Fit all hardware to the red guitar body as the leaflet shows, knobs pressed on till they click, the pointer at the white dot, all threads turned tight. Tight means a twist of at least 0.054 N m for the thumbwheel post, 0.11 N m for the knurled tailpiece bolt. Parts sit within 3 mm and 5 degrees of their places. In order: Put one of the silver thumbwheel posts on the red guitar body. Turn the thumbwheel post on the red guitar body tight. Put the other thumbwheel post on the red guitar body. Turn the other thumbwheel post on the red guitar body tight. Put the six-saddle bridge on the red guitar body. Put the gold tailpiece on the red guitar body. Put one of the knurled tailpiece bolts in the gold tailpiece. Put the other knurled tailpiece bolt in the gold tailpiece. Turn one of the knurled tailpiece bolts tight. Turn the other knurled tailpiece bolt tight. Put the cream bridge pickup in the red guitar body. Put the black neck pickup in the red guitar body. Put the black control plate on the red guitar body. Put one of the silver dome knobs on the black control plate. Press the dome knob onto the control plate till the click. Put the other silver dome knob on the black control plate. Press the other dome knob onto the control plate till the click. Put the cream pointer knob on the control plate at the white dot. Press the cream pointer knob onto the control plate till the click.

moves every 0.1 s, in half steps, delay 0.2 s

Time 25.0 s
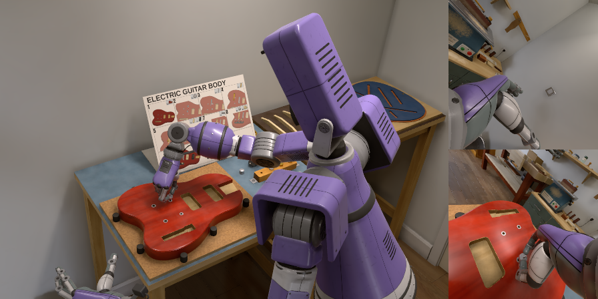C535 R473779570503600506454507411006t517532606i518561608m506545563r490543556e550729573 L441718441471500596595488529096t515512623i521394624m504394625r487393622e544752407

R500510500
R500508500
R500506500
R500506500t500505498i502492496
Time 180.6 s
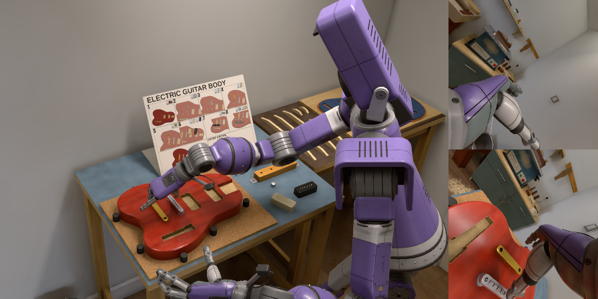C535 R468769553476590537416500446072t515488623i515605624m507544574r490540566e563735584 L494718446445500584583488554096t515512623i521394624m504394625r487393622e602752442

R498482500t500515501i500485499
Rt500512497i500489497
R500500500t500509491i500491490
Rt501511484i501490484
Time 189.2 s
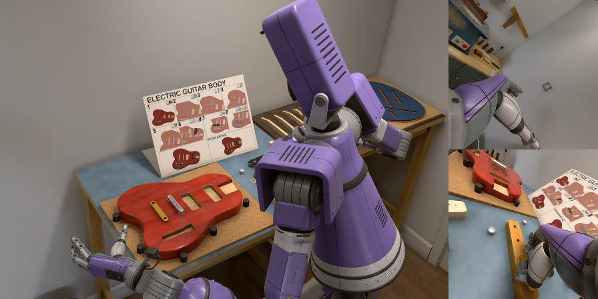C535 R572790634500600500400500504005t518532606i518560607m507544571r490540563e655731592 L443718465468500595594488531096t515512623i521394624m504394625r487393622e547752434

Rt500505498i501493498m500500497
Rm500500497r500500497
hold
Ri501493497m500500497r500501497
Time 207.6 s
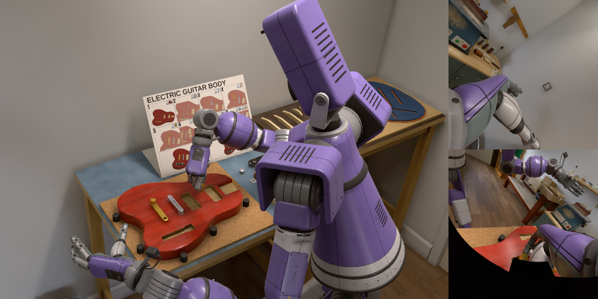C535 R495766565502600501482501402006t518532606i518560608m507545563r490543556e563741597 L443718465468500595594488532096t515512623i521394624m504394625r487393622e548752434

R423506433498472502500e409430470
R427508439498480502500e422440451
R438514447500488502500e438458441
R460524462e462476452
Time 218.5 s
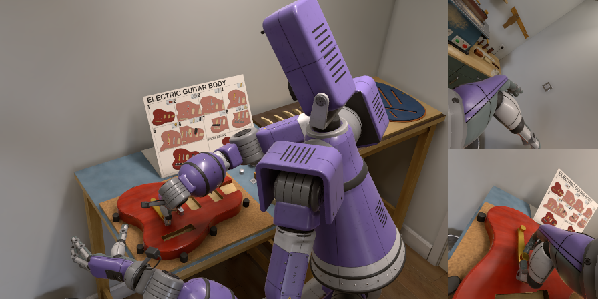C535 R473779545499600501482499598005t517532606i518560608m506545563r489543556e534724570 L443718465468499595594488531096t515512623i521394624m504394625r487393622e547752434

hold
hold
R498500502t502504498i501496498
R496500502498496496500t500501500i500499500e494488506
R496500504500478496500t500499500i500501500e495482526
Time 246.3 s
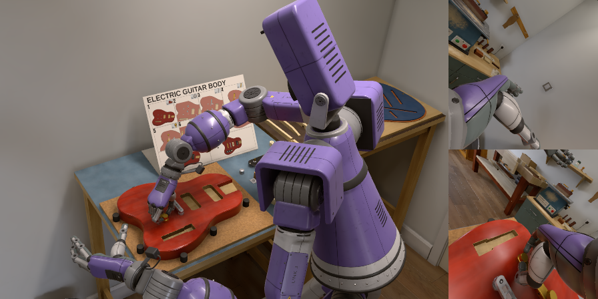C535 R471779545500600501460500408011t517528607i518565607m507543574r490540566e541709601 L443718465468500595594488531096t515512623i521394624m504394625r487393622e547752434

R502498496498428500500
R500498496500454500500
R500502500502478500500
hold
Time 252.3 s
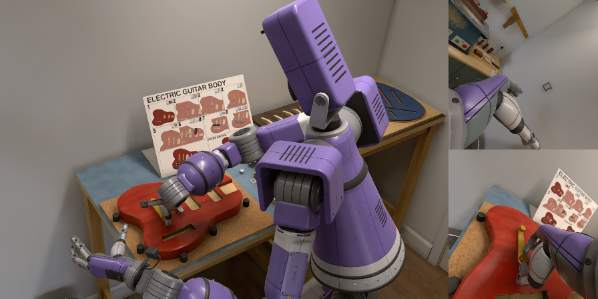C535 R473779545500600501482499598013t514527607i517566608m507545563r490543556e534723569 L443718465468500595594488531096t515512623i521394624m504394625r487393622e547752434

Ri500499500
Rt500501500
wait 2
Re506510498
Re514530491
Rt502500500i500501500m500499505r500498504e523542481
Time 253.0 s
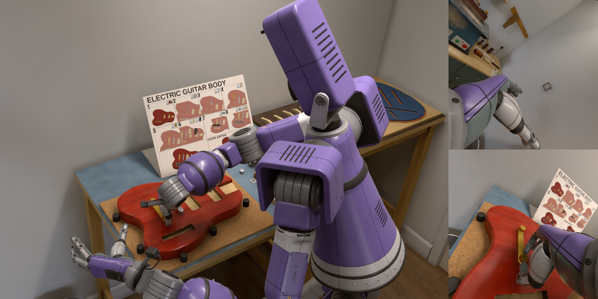C535 R473779545500600501482499598011t514529607i517565608m507545563r490543556e534723569 L443718465468500595594488531096t515512623i521394624m504394625r487393622e548752434

R500500500500500502500m500499507r500499505e525542475
Rr500499505e527538469
R500502500t501500500m500500505r500499505e526536465
Rt501500500i500500499m500500504r500498504e524532463
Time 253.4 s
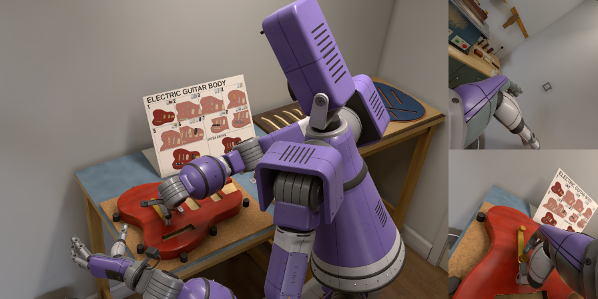C535 R473779545500600500482500598011t516529607i517565608m507543568r490542560e539732564 L443718465468499595594488531096t515512623i521394624m504394625r487393622e547752434

Rt501500500m500500504r500499503e524530461
Rt501500500r500499502e524524457
Re517516467
Rr500500501
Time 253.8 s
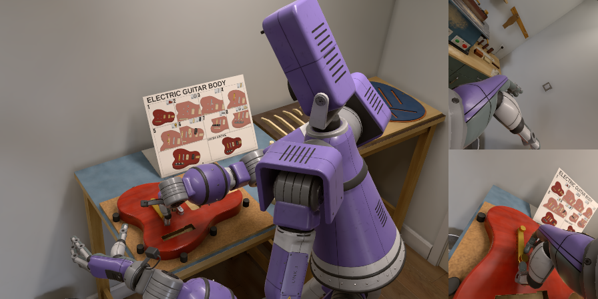C535 R473779545500600500482500598011t517529607i517565608m507543573r490540565e544738555 L443718465468500595594488531096t515512623i521394624m504394625r487393622e547752434

hold
hold
R500478502500498500500t500498500i500502500
R500456502500492500500e487490525
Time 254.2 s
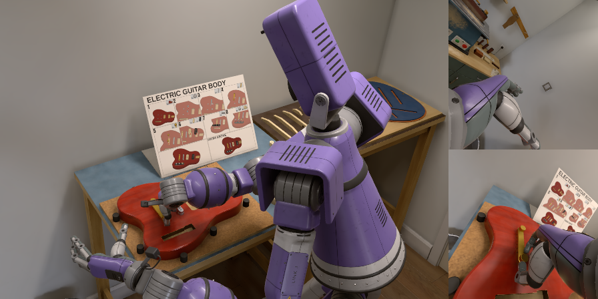C535 R473779545500600500482500598011t517529607i517566608m507543574r490540566e545739554 L443718465468500595594488531096t515512623i521394624m504394625r487393622e547752434

R498462502500480500500e488490544
R496480506500470500500e496494550
R496488506500464498500e498496554
R496490506500464498500e498494554
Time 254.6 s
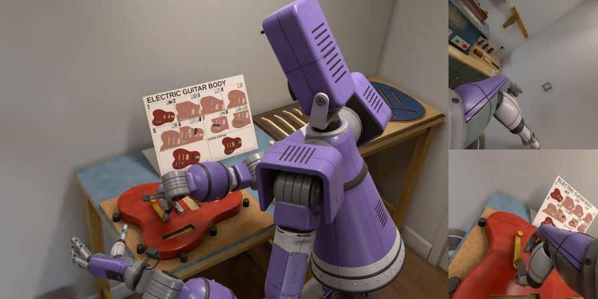C535 R473772546499600501471499596014t517527607i517567608m507543574r490540566e544738562 L443718465468499595594488531096t515512623i521394624m504394625r487393622e547752434

R496492506500464500500e500490556
R494492506498464500500e500486558
R494494508498464500500e500482558
R494494510498464500500e502482554
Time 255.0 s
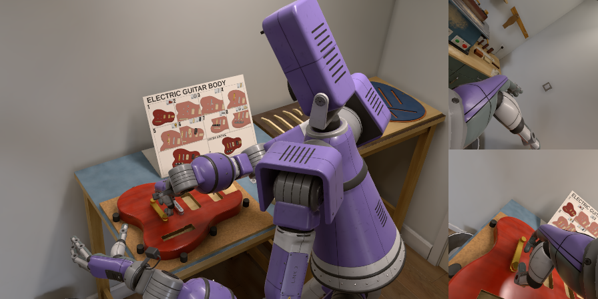C535 R471770547500600501444499583014t517527607i517567608m507543574r490540566e543735574 L443718465468499595594488531096t515512623i521394624m504394625r487393622e547752434

R494492508498464500500e506484548
R496496508500464498500
R494494510500464500500
R494496510498464500500
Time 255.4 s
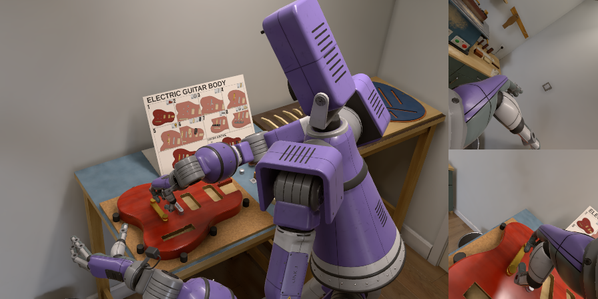C535 R470769549500600501423500564014t517527607i517567608m507543574r490540566e544732584 L443718465468500595594488531096t515512623i521394624m504394625r487393622e547752434

R494496510498464500500
R494496508500464500500
R492496508500464500500
R494498510498464500500
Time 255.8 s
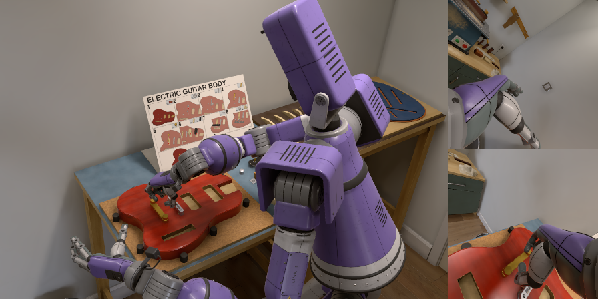C535 R469768551500600500410500544014t517527607i517567608m507543574r490540566e547731592 L443718465468500595594488531096t515512623i521394624m504394625r487393622e548752434

R494498510498464500500
R494498510500464500500e509484532
R492498510500464500500e507480530
R492498510500464500500
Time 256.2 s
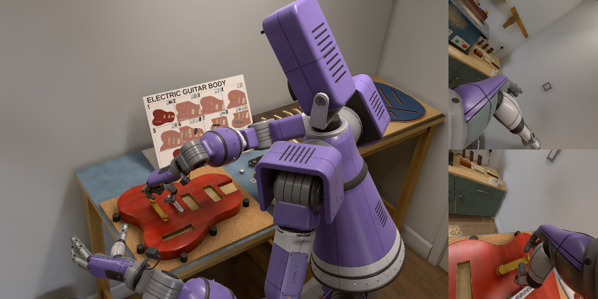C535 R467767553500600500401500514014t517527607i517567608m507543574r490540566e549728598 L443718465468500595594488531096t515512623i521394624m504394625r487393622e547752434

R494500510498464500500
R494502510498464500500
R494500510500464500500
R494500510500464500500
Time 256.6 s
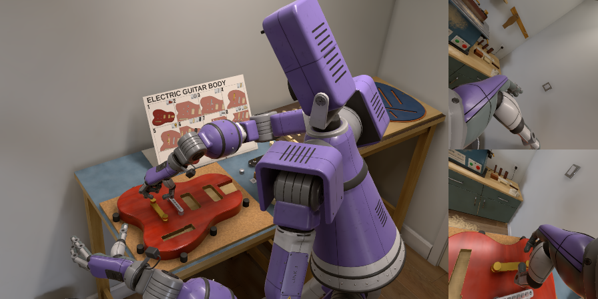C535 R466767555500600500401500490014t517527607i517567608m507543574r490540566e551725603 L443718465468500595594488531096t515512623i521394624m504394625r487393622e547752434

R494502510500464500500
R494502510498464500500
R494500510498464500500
R494500510500464500500
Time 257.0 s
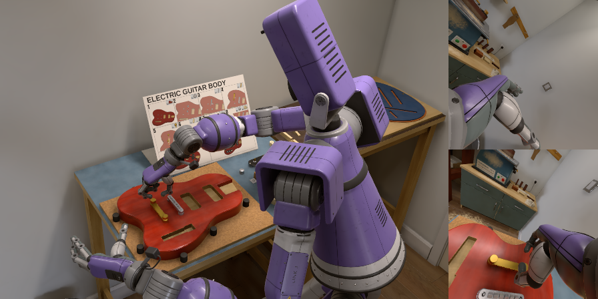C535 R464768557500600500409500459014t517527607i517567608m507543574r490540566e550722605 L443718465468500595594488531096t515512623i521394624m504394625r487393622e548752434

R494504508500464500500
R492504508500464500500
R492504508500464500500
R494504510500464500500
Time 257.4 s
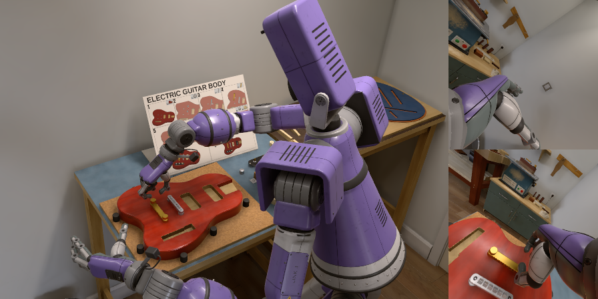C535 R463768559500600500423500436014t517527607i517567608m507543574r490540566e548719604 L443718465468500595594488532096t515512623i521394624m504394625r487393622e548752434

R494504508500462500500
R494506508500462500500
R494508508500464500500
R496510508502466500500
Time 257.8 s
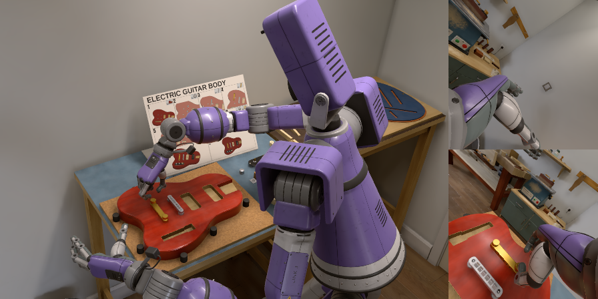C535 R461769561500600500444500417014t517527607i517567608m507543574r490540566e544718600 L443718465468500595594488532096t515512623i521394624m504394625r487393622e548752434

R496516506502470500500
R496522504500476500500
R498516504500486500500
hold
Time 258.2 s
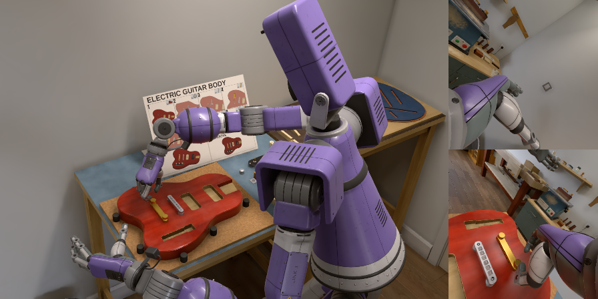C535 R461772562500600500462500408014t517527607i517567608m507543574r490540566e538716593 L443718465468500595594488532096t515512623i521394624m504394625r487393622e548752434

R500500500
hold
hold
hold
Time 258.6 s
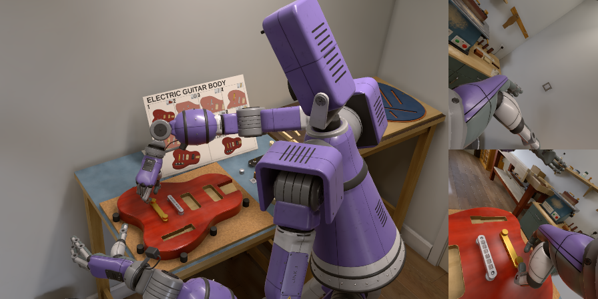C535 R461773562500600500465500406014t517527607i517567608m507543574r490540566e538716592 L443718465468500595594488531096t515512623i521394624m504394625r487393622e548752434

hold
R500512500
R500522502
R500524500
R500518500
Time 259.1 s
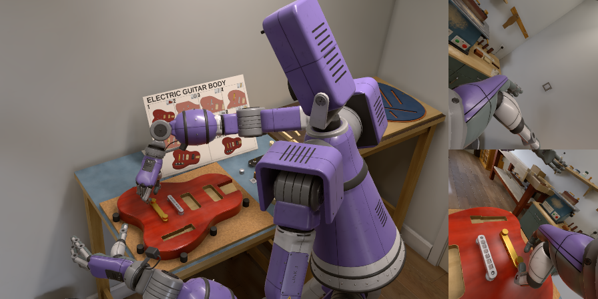C535 R461775562500600500465500406014t517527607i517567608m507543574r490540566e537717591 L443718465468500595594488531096t515512623i521394624m504394625r487393622e548752434

R500512500
R500504500
hold
hold
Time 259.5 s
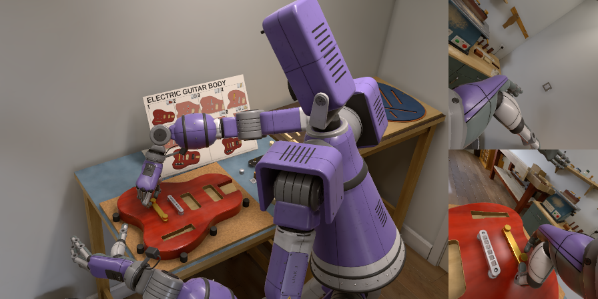C535 R460778562500600500465500406014t517527607i517567608m507543574r490540566e537717589 L443718465468500595594488531096t515512623i521394624m504394625r487393622e548752434

R500500500500502500500t500503500i500497500
Rt500505500i500495500
R500500500500502500500
R500500500500506500500i500495500
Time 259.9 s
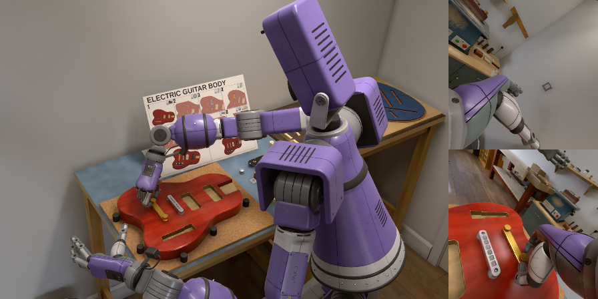C535 R460778562500600500464500407009t517530607i518564608m507543574r490540566e537718590 L443718465468500595594488531096t515512623i521394624m504394625r487393622e548752434

R500500502500522500500i500495500e519508531
R500500502500542500500t500497500i500495500
R502500502500564500500t500499499i500499499
R502502504500580500500t501502498i501498498m500500499r500500499
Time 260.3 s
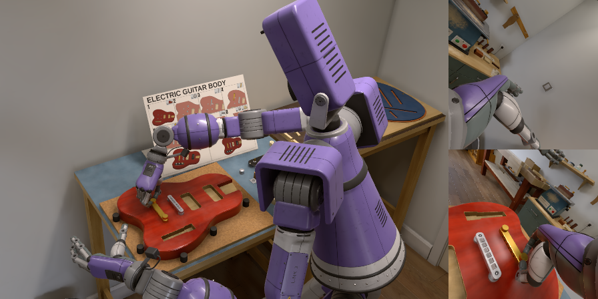C535 R460778562500600500450501414007t517531607i518561608m507543574r490540566e541719595 L443718465468500595594488531096t515512623i521394624m504394625r487393622e547752434

R502502504500586502500t501505498i501496497m500500497r500500497e543524534
R502500502500586502500t501505498i501494497
R502500502500588502500t501505499i501493498m500500497r500500497
R502500502500594500500m500500497r500500497
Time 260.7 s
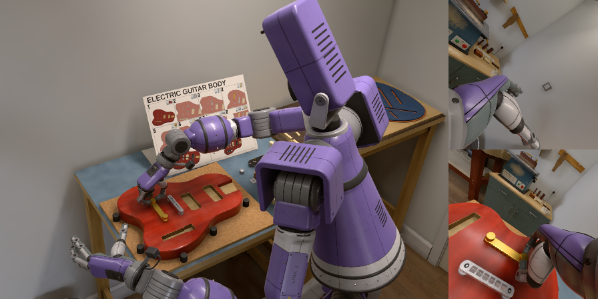C535 R461778563501600500409501459005t517532606i518561607m507544571r490540564e550724603 L443718465468499595594488531096t515512623i521394624m504394625r487393622e547752434

R502500502500602500500m500500497
R502500502500604502500t500505498i501493497m500500497r500500497
R502500500502602502500m500500497r500501497
R502500500502604500500e460508416
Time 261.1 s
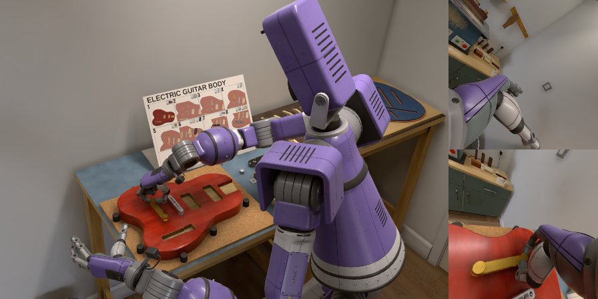C535 R461778563500600499405500530005t518532606i518560608m507544568r490540560e550731595 L443718465468500595594488531096t515512623i521394624m504394625r487393622e547752434

R502500500502604498500m500500497r500501497e450488416
R502500498502606498500e437460417
R502500498502596498500e437442427
R500500500502578498500m500501498r500501499e449440434
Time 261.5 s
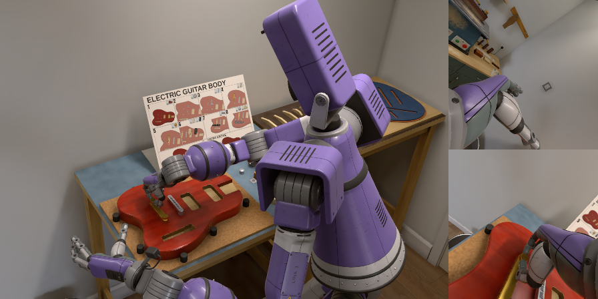C535 R462778562499600499462501592005t517532606i518560608m507544564r490542557e540729578 L443718465468499595594488532096t515512623i521394624m504394625r487393622e548752434

R500500500502554498500
R500498502500528498500e481474469
hold
hold
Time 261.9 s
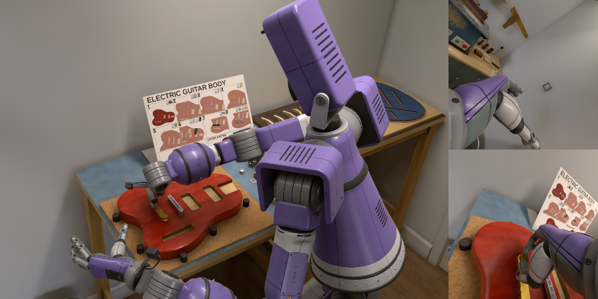C535 R462778562500600500494500600005t517532606i518560608m507545563r490542556e532720568 L443718465468500595594488532096t515512623i521394624m504394625r487393622e547752434

hold
Rt501503498i501496498
R500500502500496500500t500501500i500499500e498494510
R500500502500476500500t500499500i500501500
R498500504500454500500t500498500i500501500
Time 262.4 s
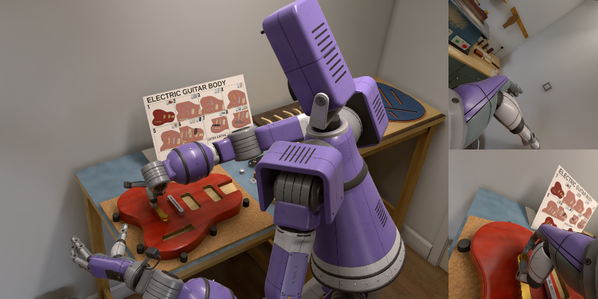C535 R462778562500600500494500600005t517532606i518560608m507545563r490542556e532720569 L443718465468499595594488531096t515512623i521394624m504394625r487393622e547752434

R498500504500426498500t500498499i500502499
R500500504500404498500t500497500i500503500
R500502504500396498500t499497500e542496604
R500500502500394500500
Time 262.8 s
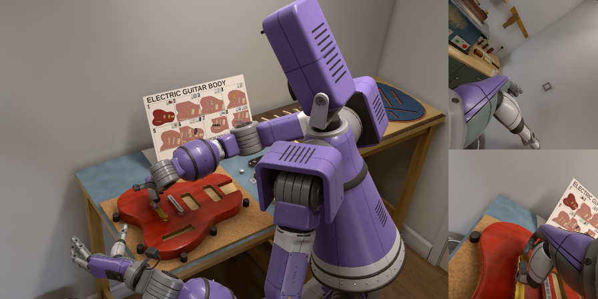C535 R461778563500600500453500588009t517530607i518562608m507545563r490542556e538722585 L443718465468499595594488531096t515512623i521394624m504394625r487393622e547752434

R498500500498392500500t500499500m500500501r500500501
R498500500498394498500t501501500i500501500m500499505r500498505e533472571
R498498502500400500500m500499506r500497506
R498498500498408500500m500500506r500498506
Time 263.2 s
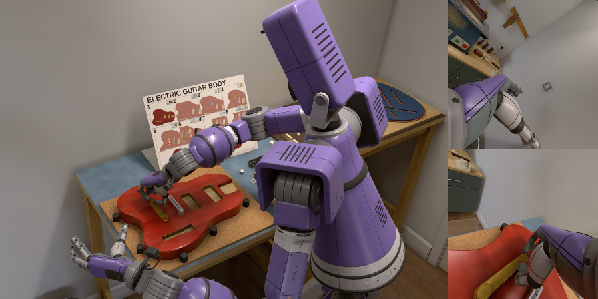C535 R461779563501600500404500528012t516527607i518564608m507545563r490542556e546718602 L443718465468500595594488531096t515512623i521394624m504394625r487393622e547752434

R498500500498414500500i499500499m499500506r500500505
R496498502498424500500m499500505r500500504
R496498502498426500500t500501500m500500504r500500503
R496498500498426500500m500500502
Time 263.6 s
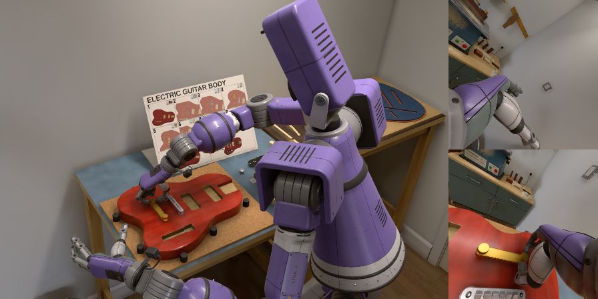C535 R461779563501600501407501463011t517528607i518565608m506544571r490540564e546713607 L443718465468500595594488531096t515512623i521394624m504394625r487393622e547752434

R498498498498424502500
R498498498500424502500m500500501
R498500496500440500500
R500500496500456500500
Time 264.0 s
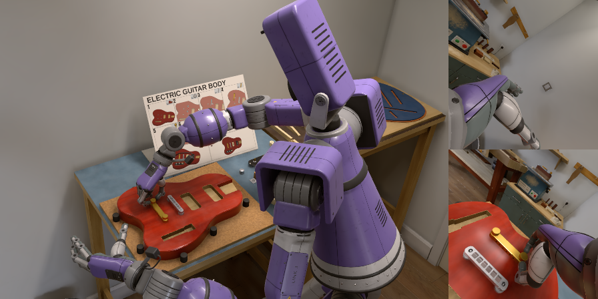C535 R460778563500600500447500415010t517529607i517565608m506543574r490540566e541714599 L443718465468500595594488532096t515512623i521394624m504394625r487393622e547752434

R500500498500474500500
hold
hold
hold
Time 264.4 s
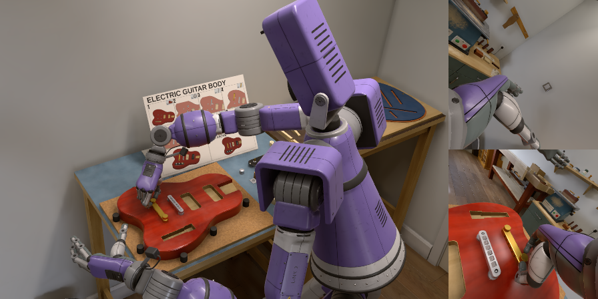C535 R460778562500600500466500406010t517529607i517565608m506543574r490540566e536714591 L443718465468500595594488532096t515512623i521394624m504394625r487393622e547752434

Rt500504499i500496500
R500500500500502500500t500505499i500495500
Rt500504500
R500500500500506500500t500498500i500495500
R500500500500524500500t500499499i500498499
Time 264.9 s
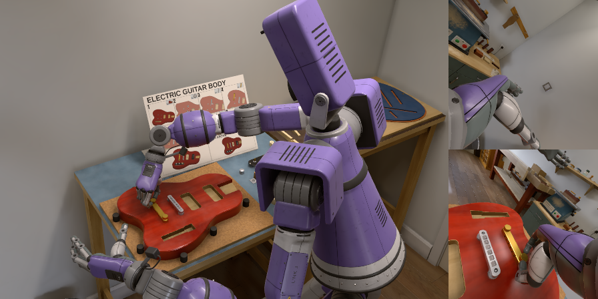C535 R460778562500600500465500406006t517532607i518562608m506543574r490540566e536714592 L443718465468500595594488531096t515512623i521394624m504394625r487393622e547752434

R500502502502542500500t501502498i501497498m500500498r500501498e530498551
R502502504502558500500t501507497i501496497m500500497r500500497
R502500504500568500500m500500497
R502500502498570500500t501506498i501494498m500500497r500500497
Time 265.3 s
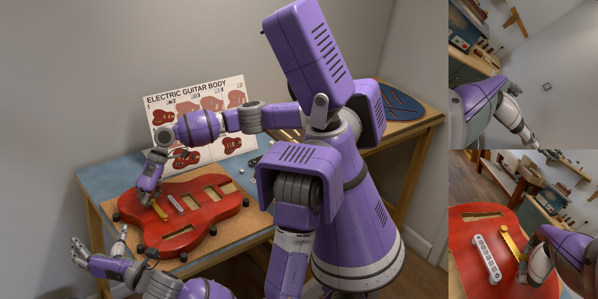C535 R460779562501600501439501420005t517532606i518560607m506544573r490541564e542713601 L443718465468499595594488531096t515512623i521394624m504394625r487393622e547752434

R504500500498570500500m500500497r500500497e523504525
R504500500500570502500m500500497e521520513
R502500500500576502500m500500497r500500497
R502500500500584500500
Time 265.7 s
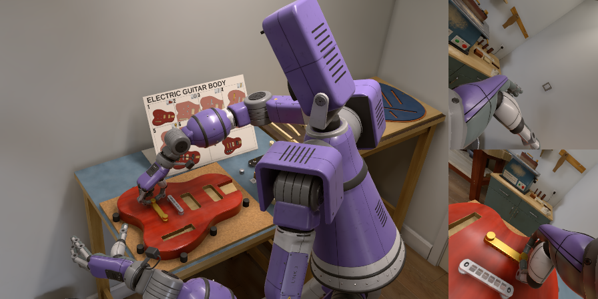C535 R461778563501600500410501456005t517533606i518561608m506544569r490540561e547713607 L443718465468499595594488531096t515512623i521394624m504394625r487393622e547752434

R502500500502594500500i501493497m500500497r500501497
R502500500502602500500
R502500498502604500500m500500497r500501498
R500500498502602500500e461518422
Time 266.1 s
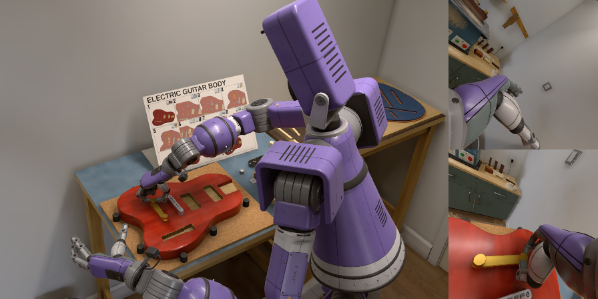C535 R461779563501600500402501519005t517533606i518560608m506544566r490541558e546720601 L443718465468500595594488531096t515512623i521394624m504394625r487393622e547752434

R500500498502604500500
R500500498502606500500m500501499r500501499e452490402
R502500498502598498500e448462404
R500500498502580498500e454454416
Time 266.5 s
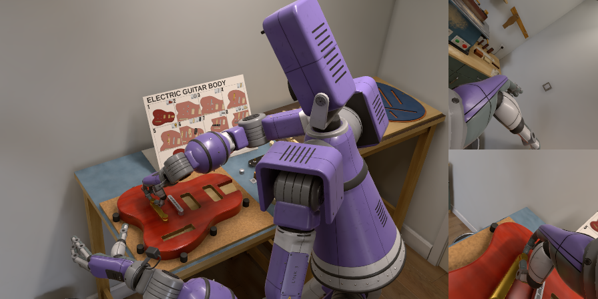C535 R462779563500600499451501587005t517532606i518560608m506544564r490542556e537722583 L443718465468499595594488532096t515512623i521394624m504394625r487393622e547752434

R500500500502558498500e467464435
R500498500502530498500
R500498500500510498500
hold
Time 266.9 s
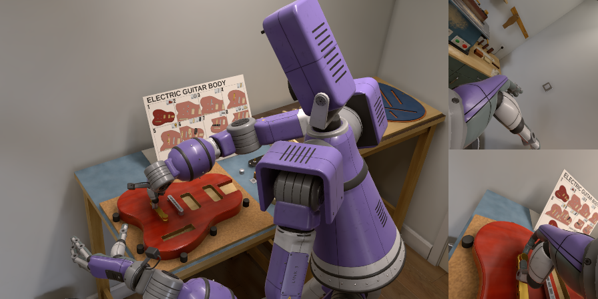C535 R462779562500600500493500600005t517532606i518560608m506545563r490542556e530715570 L443718465468500595594488532096t515512623i521394624m504394625r487393622e548752434

hold
Rt502504498i501496497
R498500502500496498500t500501499i500499499
R498500502500476498500t500499500i500501500
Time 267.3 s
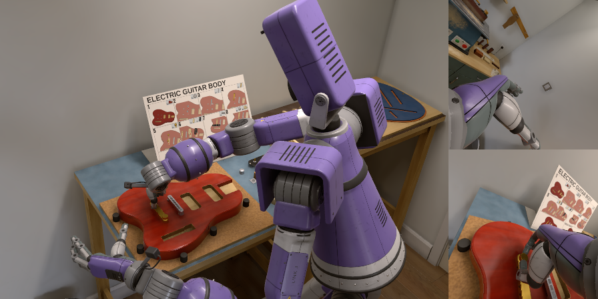C535 R462779562500600500494500600005t517532606i518560608m506545563r490542556e530715570 L443718465468500595594488531096t515512623i521394624m504394625r487393622e547752434

R498500504500454500500t500498500i500501500
R498500504500428500500t500497500i500502500e522498587
R498500504500404498500t500497500i500502500
R500500504498396498500t500497500i500503500
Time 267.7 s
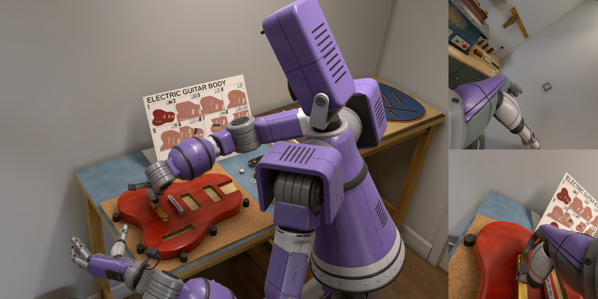C535 R461778562500600500470500595008t517531607i518562608m506545563r490542556e533716581 L443718465468499595594488531096t515512623i521394624m504394625r487393622e547752434

R502500502498396498500e540480592
R500500500498392498500
R498502500498394500500t500501500i499501500m500499504r500499504e533472565
R500502500498402500500m500500506r500499505
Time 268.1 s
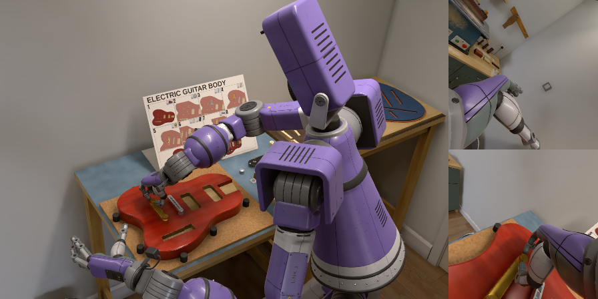C535 R461778563501600501412500547012t517527607i518565608m506545563r490542556e541712600 L443718465468499595594488531096t515512623i521394624m504394625r487393622e547752434

R500500500498414500500t501502500m500500506r500499505e509462530
R498500500498420500500m500500506r500499506
R498498502498432500500m500499505r500499505
R498498502500438500500
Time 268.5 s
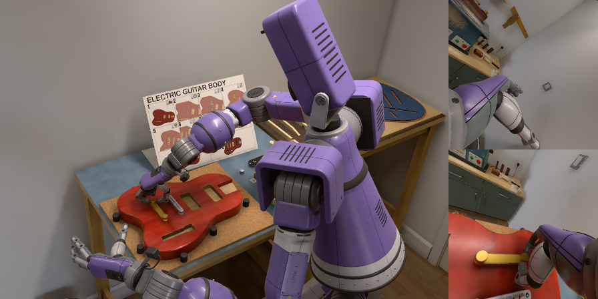C535 R461779563501600501402501478011t517528607i517565608m506544569r490541561e543705607 L443718465468500595594488531096t515512623i521394624m504394625r487393622e548752434

R496496500500440500500m500500502r500500502
R496498498498438500500
R498500498498432500500
R500500498500430500500e478538445
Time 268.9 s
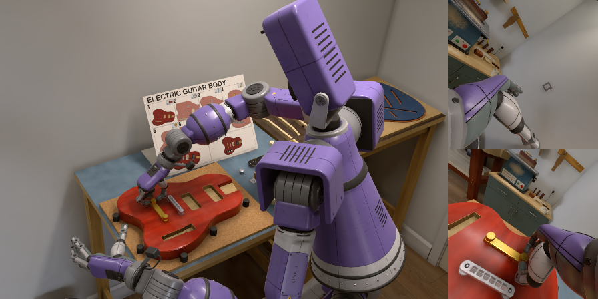C535 R461778563501600501423501436010t518529607i517566608m506543573r490540566e542707605 L443718465468500595594488532096t515512623i521394624m504394625r487393622e547752434

R500500498500442500500
R502504498500458500500
R500502498500476500500
hold
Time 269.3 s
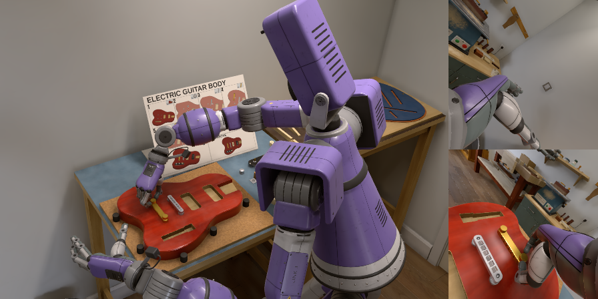C535 R460778562501600500459500409010t518529607i517566608m507543574r490540566e537712594 L443718465468500595594488532096t515512623i521394624m504394625r487393622e547752434

hold
hold
Rt500501500i500498500
R500500502500502500500t500504500i501495500
